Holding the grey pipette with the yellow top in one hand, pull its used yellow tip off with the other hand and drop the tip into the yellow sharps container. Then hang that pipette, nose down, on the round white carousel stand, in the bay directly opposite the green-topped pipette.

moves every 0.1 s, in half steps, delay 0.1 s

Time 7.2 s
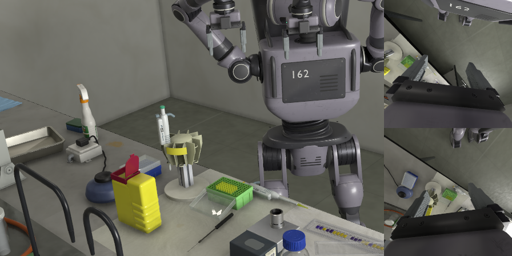C523 R511630704500600501600500500094e480601763 L573638704500600500600500500094e641597723

hold
R500508496501506498500
R504518488501516498495e488508485
R506530480500528496500e478516473
R507540474501536494497e477518470
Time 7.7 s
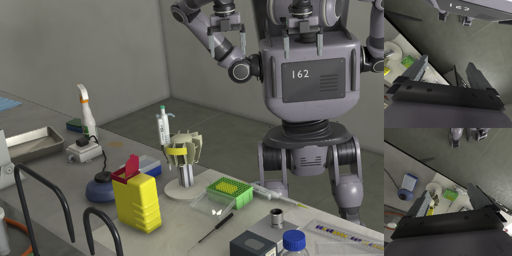C523 R512632703501600501600499492089e479601762 L573638704500600500600500500094e641597723

R507542470501538494500
R508542471501538494496
R508544471501540494500e495506484
R508544471501540494497e487514478
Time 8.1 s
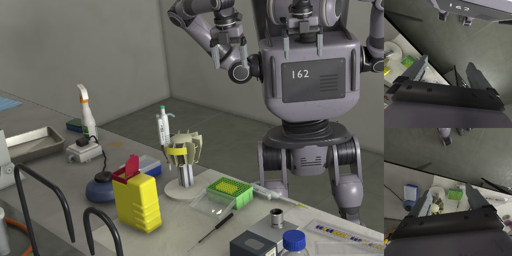C523 R514641697505600501593495465082e476604758 L573638704500600500600500500094e641597723

R507544470501538494500e489512478
R507542470501538494497e489514478
R508542471501540494500e489514478
R508544471501540494497e490512479
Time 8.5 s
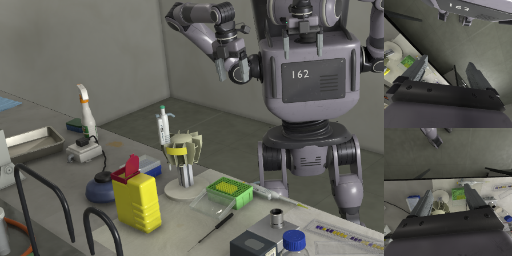C523 R515650691510600500579492439076e474606753 L573638704500600500600500500094e641597723

R507544470501538494500e494508481
R507542470501538494497e497504483
R507542470501540494500e497508480
R507542470501540494496e492514476
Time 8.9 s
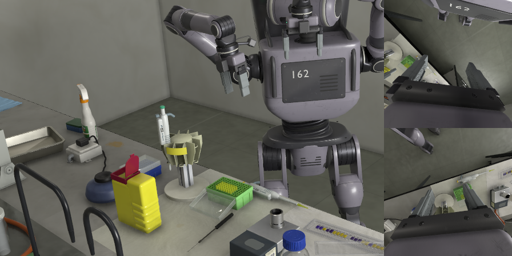C523 R517660685513599498558490419070e473608749 L573638704500600500600500500094e641597723

R507544470501538494500e496512478
R507544470501538494497
R508542471501540494500e501506480
R507542470501540494497e495512475
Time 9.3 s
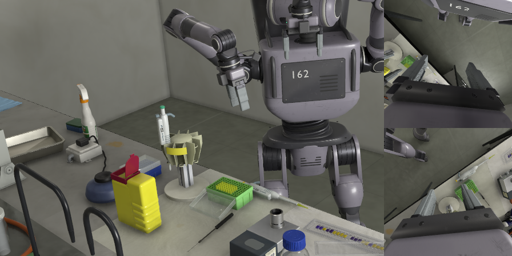C523 R518669678516598494533489406063e472610744 L573638704500600500600500500094e641597723

R507542470501538494500e498510477
R507544470500538496497e503506477
R507544470500540496500e504508475
R507542470501540494497e498516472
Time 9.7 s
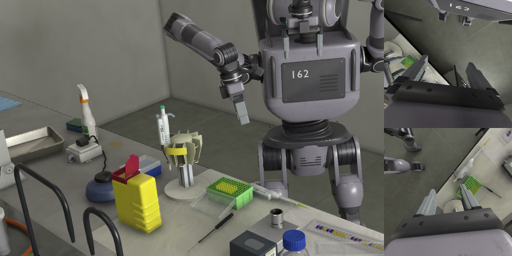C523 R519678672518598490504489401057e472612739 L573638704500600500600500500094e641597723

R505542469501540494500e498516472
R505542469501538494496e503512472
R507542470501538494500e501516471
R507544470501540494497e499522470
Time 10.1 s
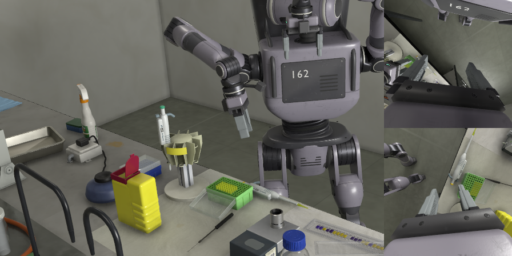C523 R521687666519597486475491403050e473614733 L573638704500600500600500500094e641597723

R505544469501540494500e499522470
R505544469501540494497e502520470
R505542469501540494500e502520470
R507542470501540494500e505522469
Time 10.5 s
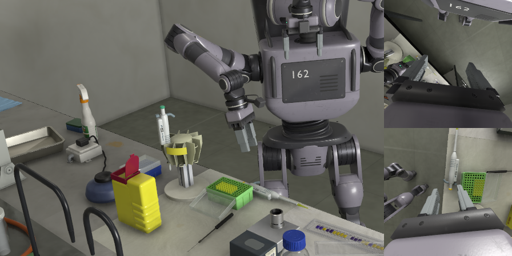C523 R522697659518597482448493415044e473619726 L573638704500600500600500500094e641597723

R505538473500534496500e509514473
R504530479500526496500e508510480
R502518487499518497500e504508488
R501508494498508499497
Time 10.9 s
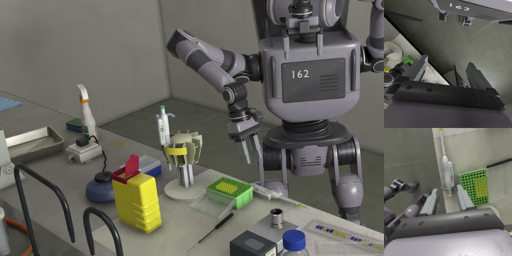C523 R523703654517596478431496427044e475622720 L573638704500600500600500500094e641597723

R501502498500502500497
R500500500500500500497
hold
hold
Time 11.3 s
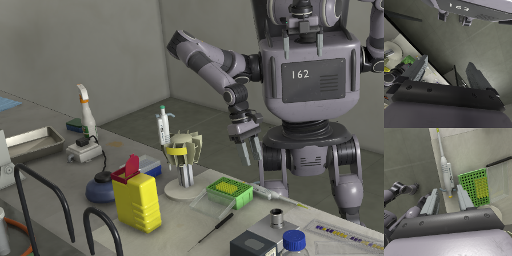C523 R523705653516596477429495430043e475623719 L573638704500600500600500500094e641597723

hold
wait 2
R501516498
R503536495500498500500
R505554491
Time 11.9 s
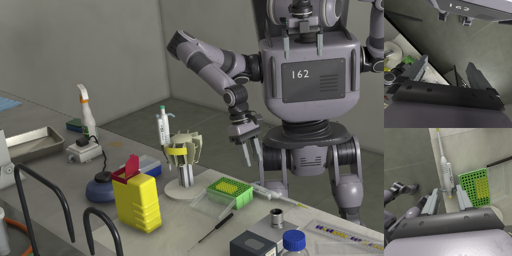C523 R523707653516596477429496430041e475623719 L573638704500600500600500500094e641597723

R505562489
R506562488
R506558488
R508550488
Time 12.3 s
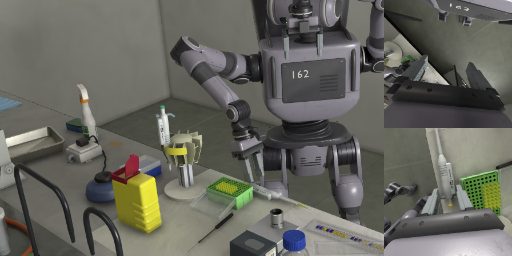C523 R524719651516596478429496429041e478627713 L573638704500600500600500500094e641597723

R507544490
R505532494
R503520495
R502508496
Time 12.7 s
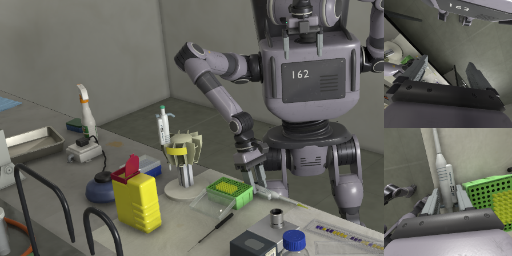C523 R525728649516596478429496429041e481631707 L573638704500600500600500500094e641597723

hold
hold
R499500502500500500460
hold
hold
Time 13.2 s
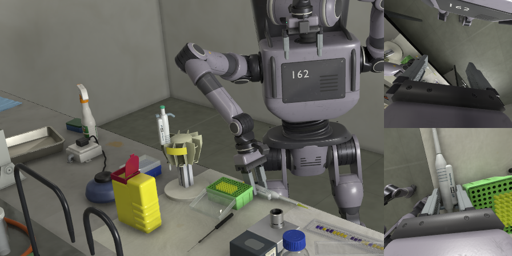C523 R526728649516596478429495429041e481631707 L573638704500600500600500500094e641597723

hold
hold
hold
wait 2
R500474500
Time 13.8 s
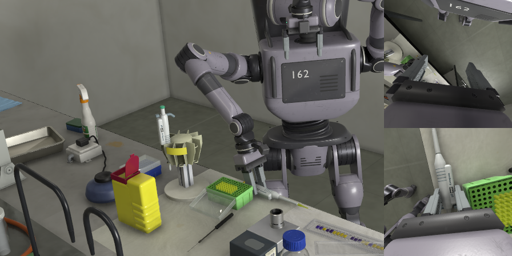C523 R526728649516596478429495429034e481631707 L573638704500600500600500500094e641597723

R500446500
R502420501500498500500
R501410503e481474533 L500500500501500503500
R504410505498492499500 L496500494504504506500
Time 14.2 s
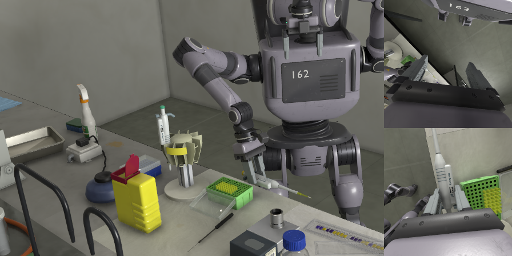C523 R526716649516596478430495429034e480628711 L573638704500600500600500500094e641597723

R506416510494486499500 L493500487505506512493
R509424514487476498500 L489498481510510521500
R511430519486470497500 L486496475513514527488
R513434522486466497500 L485496472516516531500
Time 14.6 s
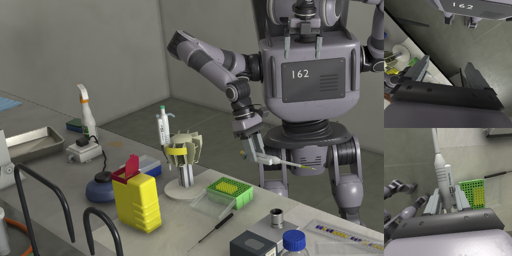C523 R527701651519595475437492423034e475623719 L571638702491600504599509495088e643599719

R515436523484464496500 L483498471516516531495
R515436523484462496500 L483496471516516531500
R514436525484464496500 L483494471517516533495
R513434522484464496500 L483494471517516533500
